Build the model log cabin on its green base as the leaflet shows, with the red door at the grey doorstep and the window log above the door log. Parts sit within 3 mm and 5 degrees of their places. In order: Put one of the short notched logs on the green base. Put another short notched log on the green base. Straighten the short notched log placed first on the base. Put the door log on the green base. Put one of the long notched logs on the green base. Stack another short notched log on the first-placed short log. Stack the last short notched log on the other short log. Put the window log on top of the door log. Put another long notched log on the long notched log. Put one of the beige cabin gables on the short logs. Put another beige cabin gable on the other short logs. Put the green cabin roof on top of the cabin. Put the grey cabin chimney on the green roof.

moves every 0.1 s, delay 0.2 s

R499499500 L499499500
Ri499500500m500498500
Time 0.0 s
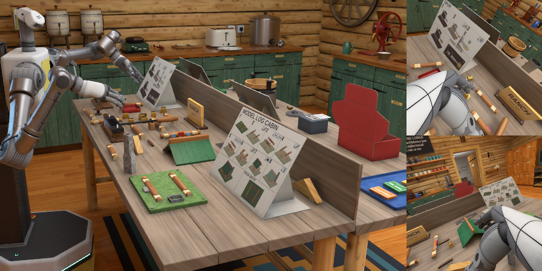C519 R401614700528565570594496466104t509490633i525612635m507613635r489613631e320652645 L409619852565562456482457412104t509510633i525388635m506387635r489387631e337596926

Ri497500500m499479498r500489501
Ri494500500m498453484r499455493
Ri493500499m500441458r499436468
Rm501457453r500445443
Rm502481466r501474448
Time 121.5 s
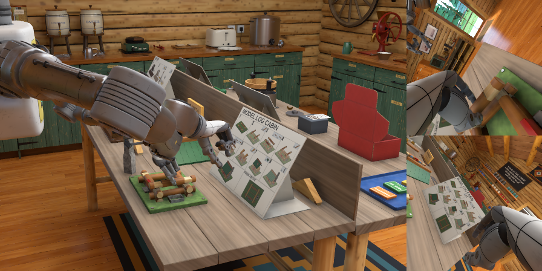C519 R511615540538591514551466579019t514526635i516576635m506547579r489544571e465548431 L470664610539592508463508593010t516467634i517431635m507452567r489453560e367614673

L499504500t501484495
L499504500t501484495
L499503500t501484495
Lt501484495
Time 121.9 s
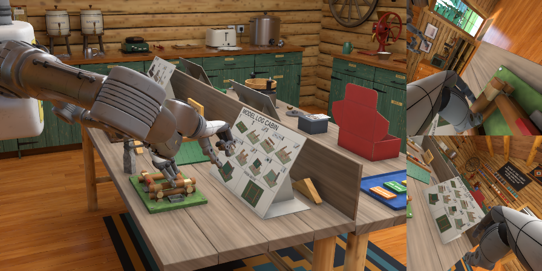C519 R511615540538591514551466579019t514526635i516576635m506547579r489544571e465548431 L470667610540591508462508592010t516467634i517431635m507452567r489453560e366615672

Lt501484495
Lt501484495
Lt501484495
Lt501484495
Lt501484495
L499500501t501484495
Lt501485495
Lt501485495
Lt501485496
Lt501485496
R498499501 Lt501488497i501512497
R494500506500499500500 Lt500496499i500504499
R488501514499497500500 L499499501t500501500i500499500
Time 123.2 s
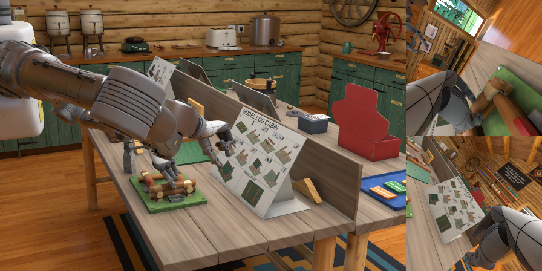C519 R511615540538591514551466579019t514526635i516576635m506547579r489544571e465548431 L470668610540591508462508592010t516467634i517431635m507452567r489453560e366616672

R480502526498494500500 L499498501
R472503535498492500500 L499496501t500501500i501500500
R467504542497490500500e523514531 L499490501t500501500i500499500
R464504545497489500500e525513537 L498482501
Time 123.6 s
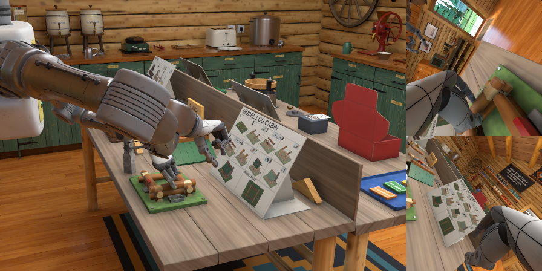C519 R507615546538591515548467582019t514526635i516576635m506547579r489544571e468550434 L470668611540591508462508592012t515468634i517429635m507452567r489453560e366615672

R464504546497489499500e525514540 L498470506499499500500t499504500i500497500m500500501r500501501
R463505545498489499500e523515543 L497461513497496501500t499505500i500497500m500501506r500502505
R463505545498489499500e522513546 L496456522495493501500m500501509r500503507
R463504546497489500500 L495455530494491501500i499498500m499501509r500503507
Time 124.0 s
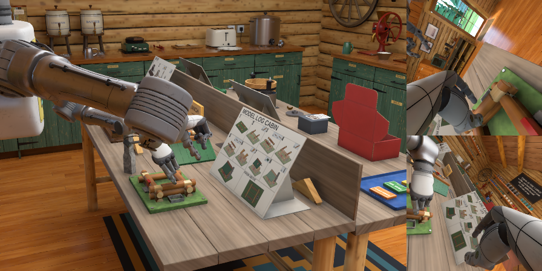C519 R494618563536592516535471589019t514526635i516576635m506547579r489544571e477556448 L470661612540591508462509592014t515470634i517428635m507452568r489453560e366613674

R464504546497489500500 L495455534494490500500t500502500m499500506r500501506
R464505545498489499500e514512553 L495455534494490500500
R464504544498489499500e512508553 L494456533494490500500m500500502r500500503
R464504544498489499500e509506556 L495455533493490500500m500500502
